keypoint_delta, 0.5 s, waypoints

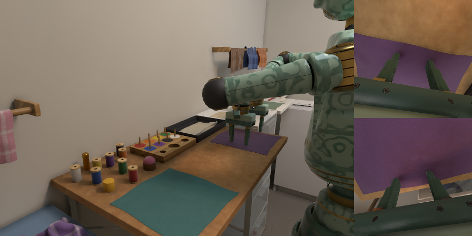R 369 352 1080, 1 100 1, -80 0 60, 53. L 254 352 917, 0 100 0, -79 0 61, 53. Base. Camera 1238, 0 26 96, 100 1 0

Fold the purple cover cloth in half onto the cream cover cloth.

R500511501500500500500500500 L499513500502500500502498500 B500500500
